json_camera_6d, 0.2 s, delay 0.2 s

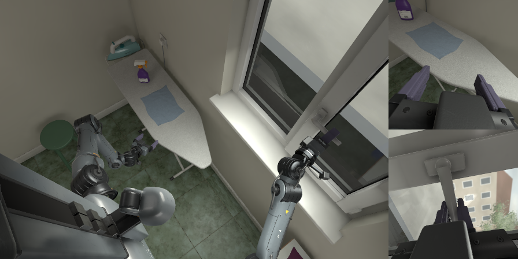R 490 16 932, 80 -55 25, -2 -44 -90, 19. L -277 61 1612, 38 -48 79, 90 38 -21, 94. Base. Camera 2518, -2 -44 -90
{"right": {"position": [0.490, 0.016, 0.932], "rotation": [-0.602, -0.712, 0.361, -0.018, -0.440, -0.898], "gripper": 0.019}, "left": {"position": [-0.277, 0.061, 1.612], "rotation": [0.201, -0.791, -0.578, 0.902, 0.379, -0.205], "gripper": 0.094}, "base": [0.000, 0.000, 0.000]}

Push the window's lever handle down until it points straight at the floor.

{"right": {"position": [0.499, 0.013, 0.934], "rotation": [-0.601, -0.713, 0.361, -0.019, -0.440, -0.898], "gripper": 0.000}, "left": {"position": [-0.277, 0.061, 1.612], "rotation": [0.200, -0.791, -0.578, 0.902, 0.379, -0.206], "gripper": 0.094}, "base": [0.000, 0.000, 0.000]}
